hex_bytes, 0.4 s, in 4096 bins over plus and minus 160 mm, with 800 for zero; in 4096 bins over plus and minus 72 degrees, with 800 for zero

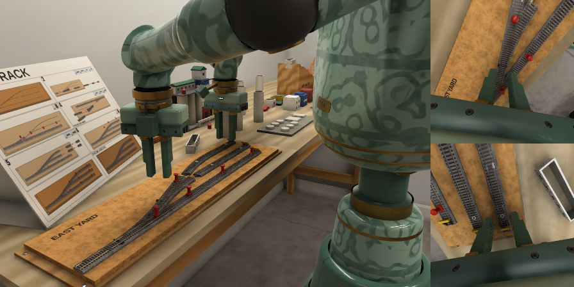R 22 285 932, -1 100 0, -84 0 54, 30. L -111 249 606, -1 100 1, 97 1 -23, 21. Base. Camera 318, -1 31 95, 100 3 0

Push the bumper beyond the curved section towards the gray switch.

802803804800800800BAC56D7F07FB800800800D03800800800
